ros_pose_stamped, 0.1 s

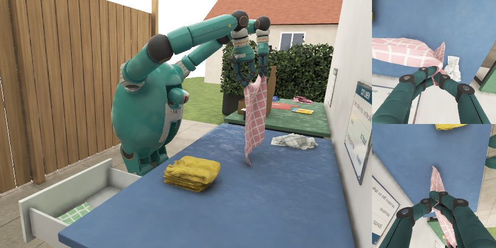R 532 -143 1200, 14 31 -94, -97 22 -7, 0, tips 0 -1 144, 12 -1 145, -12 3 148. L 541 158 1223, 13 2 -99, -17 99 0, 0, tips 0 7 145, 12 -2 147, -12 -4 144. Base. Camera 780 -1163 1290, -43 86 -26, 89 46 4
right_pose: {position: {x: 0.5318, y: -0.1431, z: 1.2003}, orientation: {x: -0.619, y: 0.767, z: 0.078, w: 0.151}}
right_gripper: {position: 0.0000}
right_thumb: {thumb_x: 0.0000, thumb_y: -0.0015, thumb_z: 0.1442}
right_index: {index_x: 0.0115, index_y: -0.0009, index_z: 0.1451}
right_middle: {middle_x: -0.0115, middle_y: 0.0028, middle_z: 0.1475}
left_pose: {position: {x: 0.5413, y: 0.1581, z: 1.2231}, orientation: {x: -0.083, y: 0.994, z: 0.005, w: 0.066}}
left_gripper: {position: 0.0000}
left_thumb: {thumb_x: 0.0000, thumb_y: 0.0067, thumb_z: 0.1452}
left_index: {index_x: 0.0115, index_y: -0.0022, index_z: 0.1472}
left_middle: {middle_x: -0.0115, middle_y: -0.0041, middle_z: 0.1438}
base: {forward: 0.0000, left: 0.0000, turn_left: 0.000}

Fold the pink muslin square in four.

right_pose: {position: {x: 0.5311, y: -0.1477, z: 1.2171}, orientation: {x: -0.642, y: 0.754, z: 0.062, w: 0.123}}
right_thumb: {thumb_x: 0.0000, thumb_y: 0.0195, thumb_z: 0.1309}
right_index: {index_x: 0.0115, index_y: -0.0169, index_z: 0.1358}
right_middle: {middle_x: -0.0115, middle_y: -0.0186, middle_z: 0.1356}
left_pose: {position: {x: 0.5391, y: 0.1638, z: 1.2131}, orientation: {x: -0.079, y: 0.996, z: 0.003, w: 0.053}}
left_thumb: {thumb_x: 0.0000, thumb_y: -0.0170, thumb_z: 0.1309}
left_index: {index_x: 0.0115, index_y: 0.0187, index_z: 0.1355}
left_middle: {middle_x: -0.0115, middle_y: 0.0066, middle_z: 0.1387}
base: {forward: -0.0002, left: 0.0000, turn_left: 0.000}
